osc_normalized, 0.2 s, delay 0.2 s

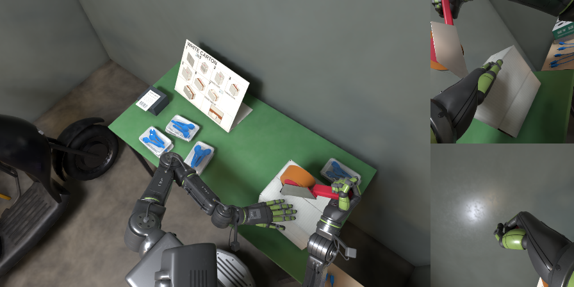R 539 -120 522, 40 65 64, 90 -40 -16, 0, tips 36 66 101, 21 42 64, 5 40 64, -10 37 61, -22 34 60. L 377 -26 179, 31 -24 -92, -71 59 -39, 29, tips 56 -104 74, 27 -143 97, 4 -153 102, -17 -145 98, -40 -123 85. Base. Camera 110 -99 1311, 29 36 -89, 68 -73 -7

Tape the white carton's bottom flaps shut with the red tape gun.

[0.009, -0.308, -0.087, 0.120, 0.003, 0.002, 1.00, 0.000, 0.000, 0.000, 0.000, 0.000, 0.000, 0.000, 0.000, 0.000, 0.006, -0.005, -0.005, 0.000, 0.000, 0.000, 0.001, 0.004, -0.022, 0.002, -0.009, -0.003, 0.38, 0.000, 0.000, 0.000, 0.000, 0.000, 0.000, 0.000, 0.000, 0.000, -0.002, -0.008, -0.008, 0.000, 0.000, 0.000, 0.000, 0.000, 0.000]
